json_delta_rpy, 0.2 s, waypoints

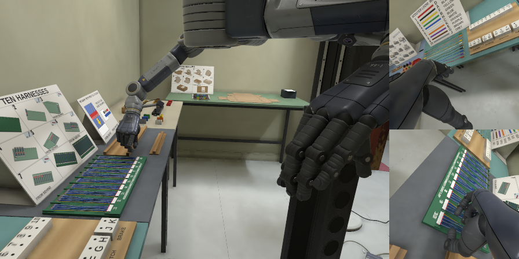R 452 -364 35, 0 0 -100, 40 92 0, 15, tips 16 26 107, 17 67 108, 6 44 72, -10 40 63, -21 40 56. L 303 380 274, 0 0 -100, -100 0 0, 96, tips 15 12 123, 21 -106 124, 4 -106 125, -13 -107 122, -28 -104 102. Base. Camera 559 603 411, -33 -90 -28, -94 33 4

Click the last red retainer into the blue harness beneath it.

{"right": {"position": {"x": -30.9, "y": -21.2, "z": 27.2}, "rotation": {"roll": 0.0, "pitch": 0.1, "yaw": -5.5}, "grip": 0.30, "thumb": {"thumb_x": 0.0, "thumb_y": -10.0, "thumb_z": -1.0}, "index": {"index_x": -0.7, "index_y": 10.0, "index_z": -1.1}, "middle": {"middle_x": -0.2, "middle_y": 0.2, "middle_z": 1.9}, "ring": {"ring_x": -0.1, "ring_y": 0.4, "ring_z": 2.3}, "little": {"little_x": 0.1, "little_y": -0.3, "little_z": 1.2}}, "left": {"position": {"x": -0.8, "y": -0.2, "z": 0.4}}, "base": {"forward": -0.2, "left": 0.1, "turn_left": 0.0}}
